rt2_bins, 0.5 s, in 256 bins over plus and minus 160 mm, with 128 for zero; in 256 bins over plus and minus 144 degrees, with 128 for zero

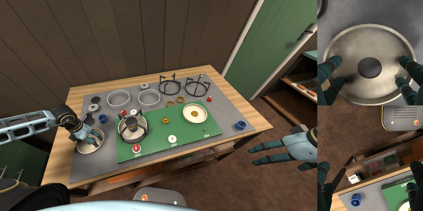R 274 -348 220, -1 0 -100, 0 100 0, 112, tips 19 -66 131, 19 66 131, -19 66 131, -19 -66 131. L 335 391 29, 0 0 -100, -14 -99 0, 81, tips 19 49 131, 19 -48 131, -19 -48 131, -19 48 131. Base. Camera 128 9 611, 63 7 -77, 11 -99 0

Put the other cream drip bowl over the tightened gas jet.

0 128 128 128 128 128 128 0 128 128 128 128 128 128 128 128 128 128 128 128 128 127 136 128 128 128 28 127 131 128 128 125 128 128 125 128 128 131 128 128 128 128
